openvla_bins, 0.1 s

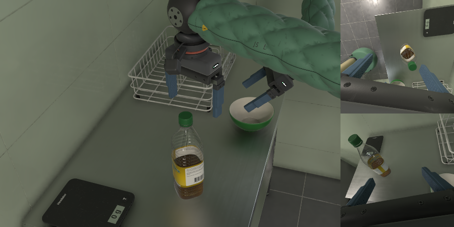R 214 -51 1135, -73 51 46, 11 -57 81, 110. L 52 -27 893, 6 79 61, -76 -36 55, 110. Camera 1783, -6 -79 -61

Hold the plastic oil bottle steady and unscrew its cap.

123 147 123 130 114 137 255 126 123 137 132 156 150 255
